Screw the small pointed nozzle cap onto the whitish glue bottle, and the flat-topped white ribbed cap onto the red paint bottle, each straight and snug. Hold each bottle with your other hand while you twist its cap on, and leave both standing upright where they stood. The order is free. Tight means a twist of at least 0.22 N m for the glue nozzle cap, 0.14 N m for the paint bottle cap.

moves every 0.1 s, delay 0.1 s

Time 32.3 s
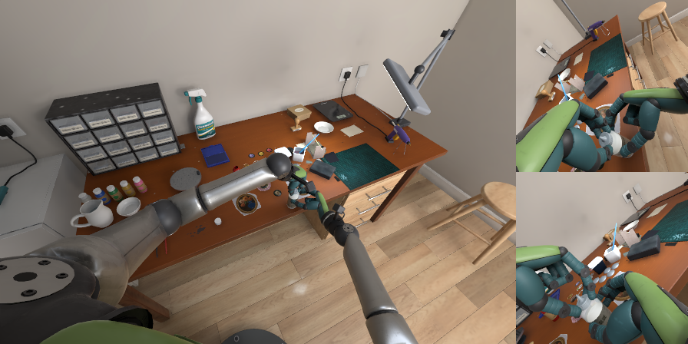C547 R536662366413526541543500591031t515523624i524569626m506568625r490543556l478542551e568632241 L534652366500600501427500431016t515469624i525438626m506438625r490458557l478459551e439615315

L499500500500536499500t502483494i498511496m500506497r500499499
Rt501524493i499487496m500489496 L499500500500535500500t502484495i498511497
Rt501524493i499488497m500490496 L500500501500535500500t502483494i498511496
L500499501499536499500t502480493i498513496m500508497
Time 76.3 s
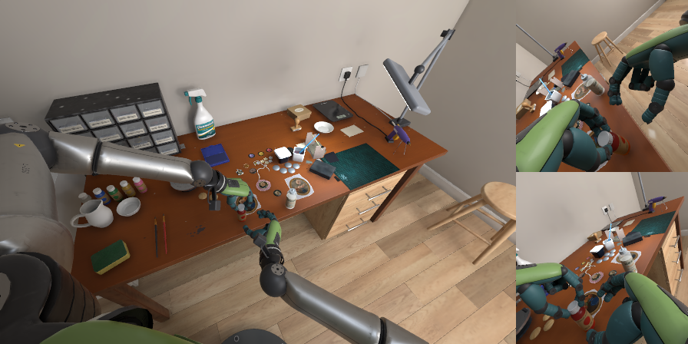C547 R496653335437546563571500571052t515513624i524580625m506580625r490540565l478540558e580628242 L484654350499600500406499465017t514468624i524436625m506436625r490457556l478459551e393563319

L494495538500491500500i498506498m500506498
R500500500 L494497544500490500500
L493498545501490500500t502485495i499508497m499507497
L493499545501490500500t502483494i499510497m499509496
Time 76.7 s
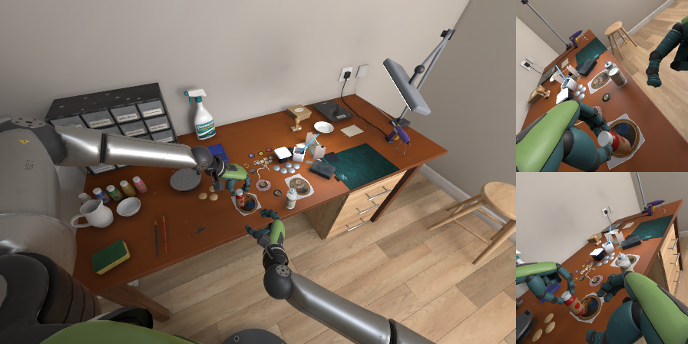C547 R498650333437546563571500571052t515513624i524580625m506580625r490540566l479539559e583627241 L482652367500600500412499453017t515468624i524436625m507436625r490457556l478459551e395563321

R500500500 L493500546500489500500t502482494e516501511
L493502546500490500500t502480493i498511497m500510496e518502512
L493502545501490500500t502479493
L493503541501490500500t502480493
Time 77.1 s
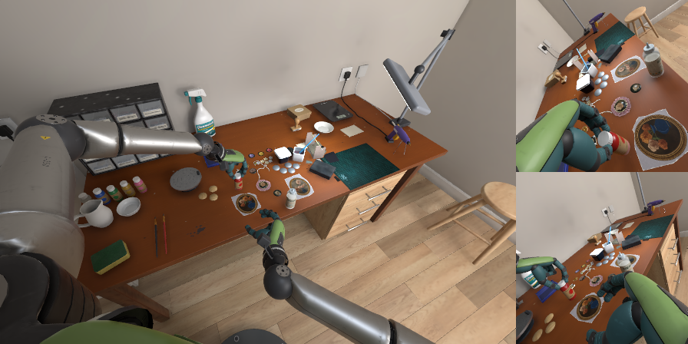C547 R498650333437546563571500571052t515513624i524580625m506580625r490540566l479539559e583627241 L479653387500600499420499440016t515468624i524437625m506436625r490457556l478459551e402563326

L494503537501492500500
L496506524501495501500t502482494i498510497m500509497
L498508513501497501500t502483494i498509497m500508497
L499509507500498500500t502484495
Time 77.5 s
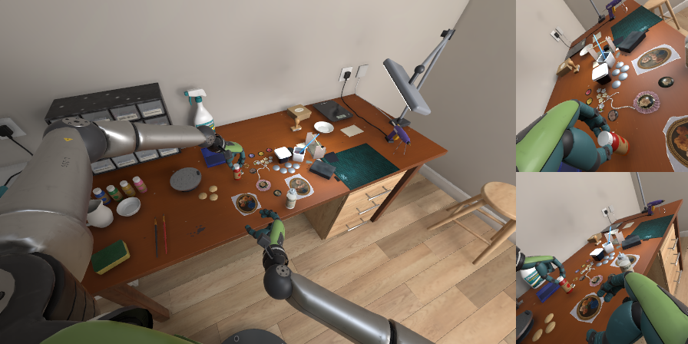C547 R498650333437546563571500571052t515513624i524580625m506580625r490540566l479539559e583627241 L477655401500600500427500432017t514468624i524436625m506436625r490457556l478459551e409567329

L499508504t502485495
L499506502501499500500m500508497
Li499508497
hold
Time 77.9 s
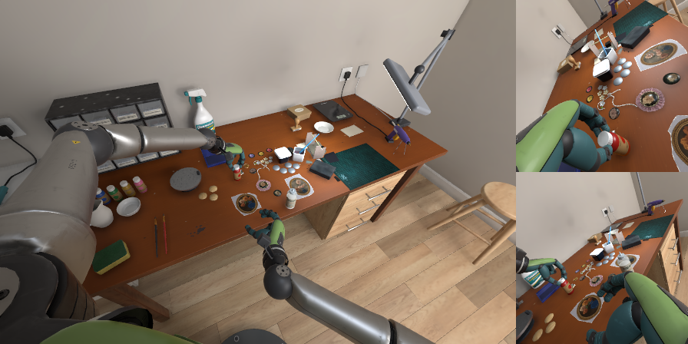C547 R498650333437546563571500571052t515513624i524580625m506580625r490540566l479539559e583627241 L477657403500600500428500430017t514468624i524437625m507436625r490457556l478459551e411570330

Lt503483494i498509497
Lt502486496i498507498m499506498
Lt500495499i500502499m500502499
Lt500501500i501500500m500499500
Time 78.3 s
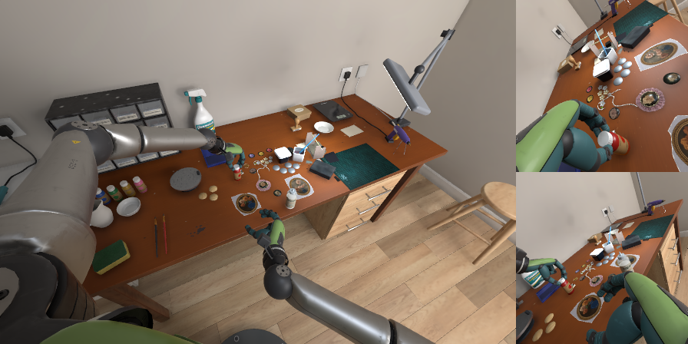C547 R498650333437546563571500571052t515513624i524580625m506580625r490540566l479539559e583627241 L477657403500600500428500430017t515468624i524436625m506436625r490457556l478459551e411569330

Lt500501500i500499500
Lt500502500i500498500m500498500
Lt500502500i500497500m500497500
Lt500506500i500494500m500494500r500501501l500501501
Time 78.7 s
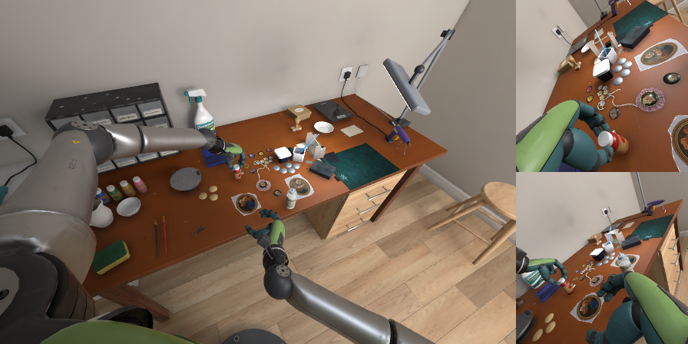C547 R498650333437546563571500571052t515513624i524580625m506580625r490540566l479539559e583627241 L477657403500600500428500430022t515471624i524434625m506434625r490457556l478459551e411569330

Lt500508500i500494500m500493500r500501502
Li499495500r500502506l501501505
Lr500501504l501501504
Lr500501507l501502504
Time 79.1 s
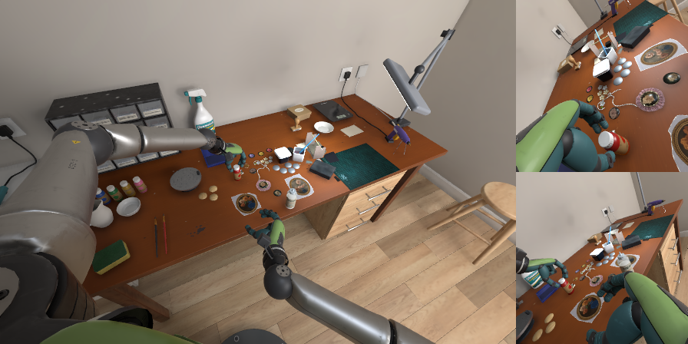C547 R498650333437546563571500571052t515513624i524580625m506580625r490540566l479539559e583627241 L477657403500600500428500430036t515479624i524427625m506427625r490459560l478460554e411569330

Ll500501504
L500498500r500501503
L500491500r500500502l500499503
L499482500
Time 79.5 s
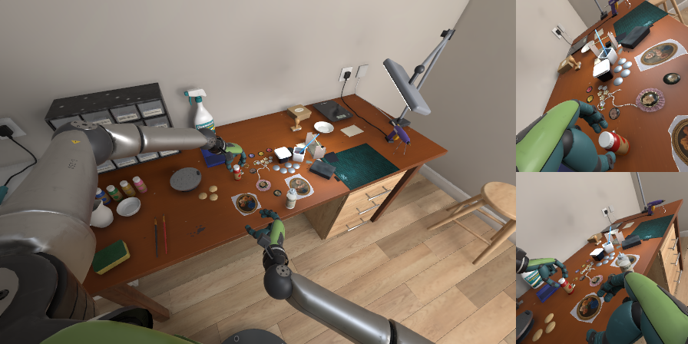C547 R498650333437546563571500571052t515513624i524580625m506580625r490540566l479539559e583627241 L477657403500600500428500430037t515479624i523427625m506427625r490460565l478461558e411569330

L494471498e488482496
L488463496e481478493
L485464495
L486472495
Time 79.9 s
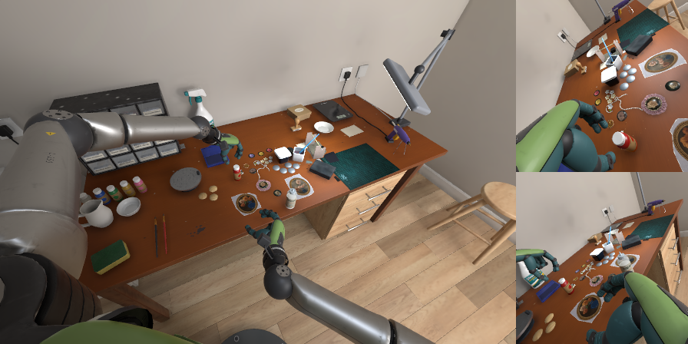C547 R498650333437546563570500571052t515513624i524580625m506580625r490540566l479539559e583627241 L473643401500600501428500430038t515479624i523427625m506427625r490460566l478461560e405562328

L492483497
L498495498
L500500500
hold
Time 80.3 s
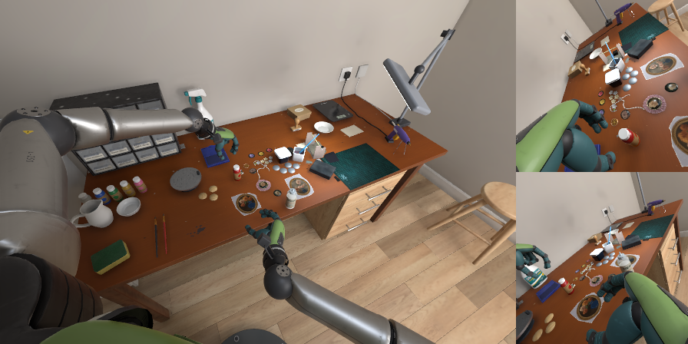C547 R498650333437546563571500571052t515513624i524580625m506580625r490540566l479539559e583627241 L470637400500600501428500430038t515479624i523427625m506427625r490460566l478461560e400559325

L500500500
hold
hold
hold
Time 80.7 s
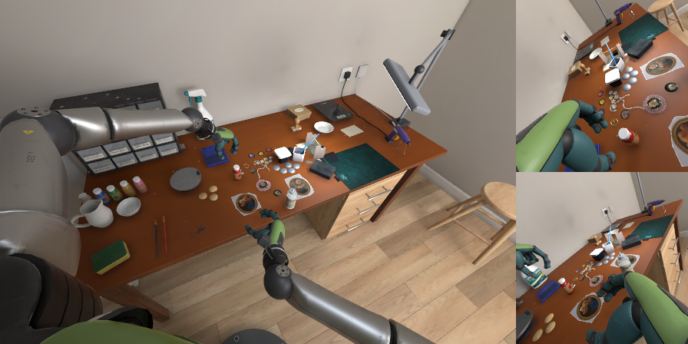C547 R498650333437546563571500571052t515513624i524580625m506580625r490540566l479539559e583627241 L470637400500600500428500430038t515479624i523427625m506427625r490460566l478461560e400559325

hold
hold
hold
hold
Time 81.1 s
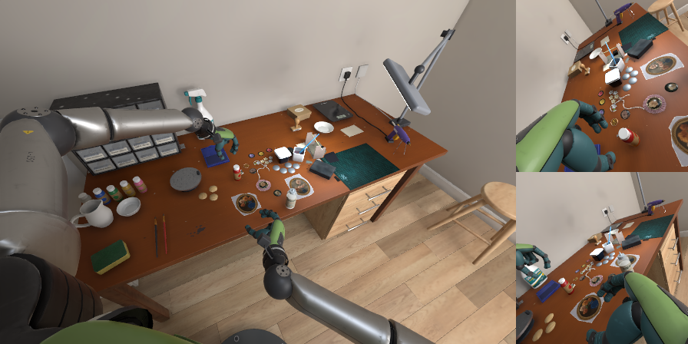C547 R498650333437546563571500571052t515513624i524580625m506580625r490540566l479539559e583627241 L470637400500600500428500430038t515479624i523427625m506427625r490460566l478461560e400559325

done
